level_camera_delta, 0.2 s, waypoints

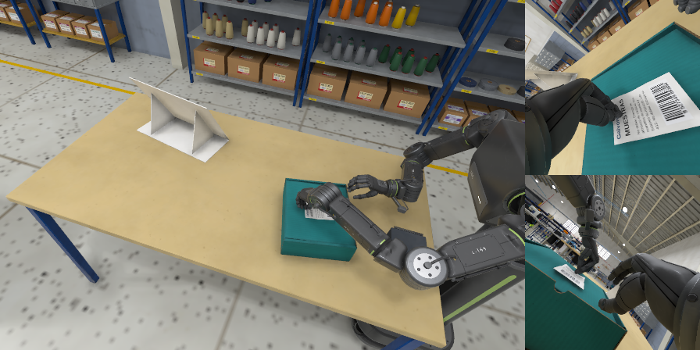R 385 772 676, -79 61 5, -61 -79 4, 36, tips 13 15 104, 17 63 105, 4 63 105, -11 64 102, -23 65 92. L 219 805 629, 0 100 0, 23 0 -97, 0, tips 11 -43 101, 18 -36 103, 3 -39 103, -10 -42 102, -23 -44 92. Base. Camera 906, 5 72 69, 100 -7 0

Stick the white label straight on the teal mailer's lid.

R500533514500500500499t500500500i500500500m500500500r500500500l500500500 L499507499500500499500t503489495i499505498m501503500r500499500l500499500
